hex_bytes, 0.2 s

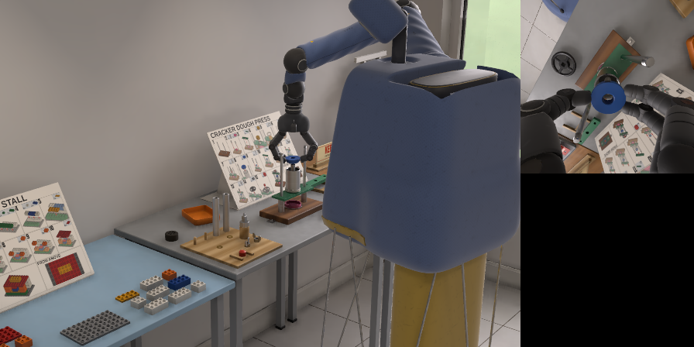R 118 882 2768, 0 100 0, -100 0 9, 46, tips 0 -35 160, 15 34 162, -15 34 161. Base. Camera 1815, 0 32 95, 100 0 0

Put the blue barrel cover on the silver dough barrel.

8287FC80F800800800CB0800800800800800800800800800800800800
